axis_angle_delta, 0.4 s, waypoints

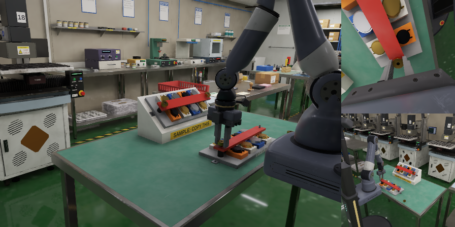R 331 120 68, 0 0 -100, -100 10 0, 27. Base. Camera -129 871 404, 66 -70 -27, -72 -69 3

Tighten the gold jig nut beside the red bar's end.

position: 0.0 0.0 -0.1; rotation: 0.00 0.00 -1.00 44.0; gripper: 1.7
base: 0.0 0.0 0.0
